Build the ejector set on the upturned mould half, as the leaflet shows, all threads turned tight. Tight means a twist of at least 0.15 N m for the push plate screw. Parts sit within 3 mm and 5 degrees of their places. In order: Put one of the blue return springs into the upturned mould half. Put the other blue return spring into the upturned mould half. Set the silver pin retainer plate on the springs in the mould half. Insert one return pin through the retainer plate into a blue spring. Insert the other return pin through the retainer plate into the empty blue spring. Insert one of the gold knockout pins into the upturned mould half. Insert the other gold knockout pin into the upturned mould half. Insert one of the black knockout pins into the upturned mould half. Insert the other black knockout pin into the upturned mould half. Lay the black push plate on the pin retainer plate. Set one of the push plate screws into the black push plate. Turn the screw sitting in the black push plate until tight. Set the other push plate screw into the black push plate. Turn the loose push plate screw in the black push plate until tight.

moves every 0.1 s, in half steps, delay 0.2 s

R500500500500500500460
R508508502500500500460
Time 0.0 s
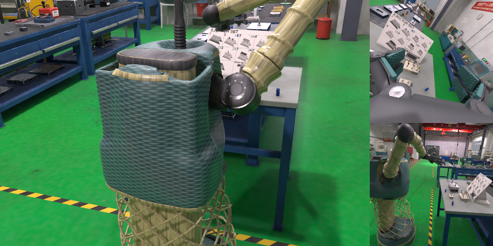C525 R555574692551528582585467458112e626518592

R518520504500500500460
R538540508497502505460
R558562513493504510480
R576580518488506514500
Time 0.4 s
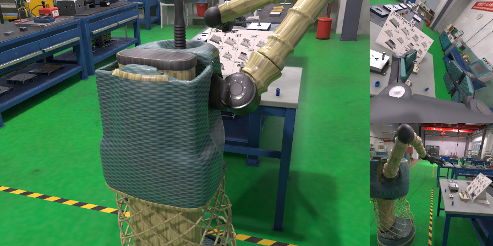C525 R558577693551528581585467458066e627519592

R585588518486508520500
R588592517484510523500
R588596517484510523500
R587596519484510523500
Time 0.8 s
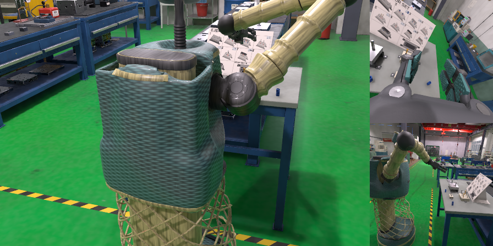C525 R575594697551542575586474456056e639531591

R585596518486510524500
R585598518485510526500
R585598518485508526500e550578476
R582598519488508525500e546578476
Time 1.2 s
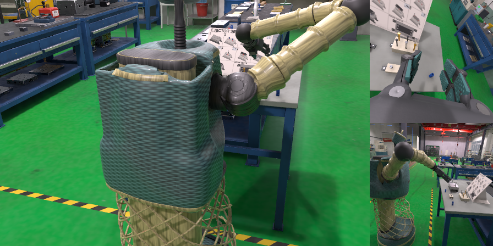C525 R596618701546561565586486452056e655551586

R581600516488510525500e538570478
R572596513489508521500e531562482
R558586513492506516500
R540572509495504511500
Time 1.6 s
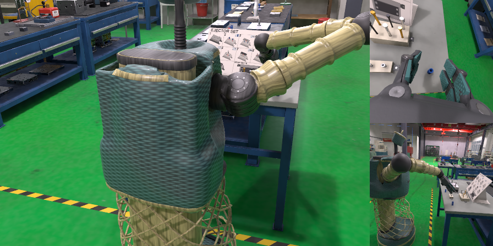C525 R612637705538573556585496447056e662563582

R522550504
R508526502
R500508500
hold
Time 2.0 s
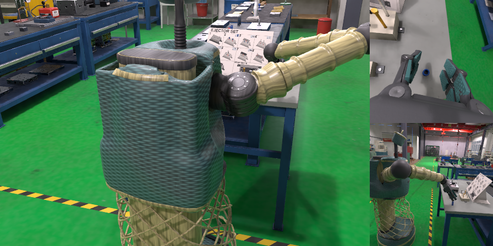C525 R620652707535578553584500445056e665572582

hold
hold
R498500499
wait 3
R495512502500500500486
R492524503
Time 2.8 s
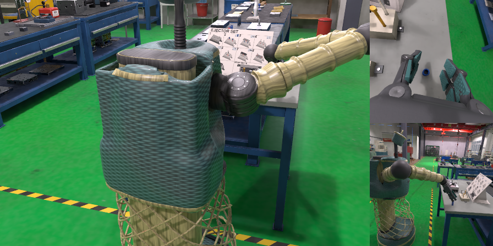C525 R620652707535577553584500445056e666572582

R494534504
R496538503
R497534501
R497524501
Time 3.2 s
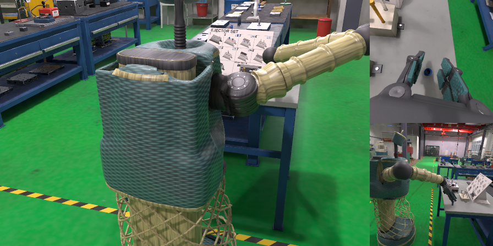C525 R619657707535577553584500445042e665574584

R498512499
hold
hold
hold
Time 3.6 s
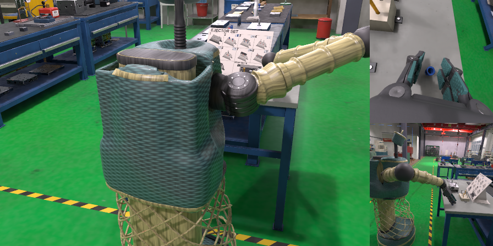C525 R619662707535577553584500445042e666576586

R497500501500500500471
hold
hold
R500498500
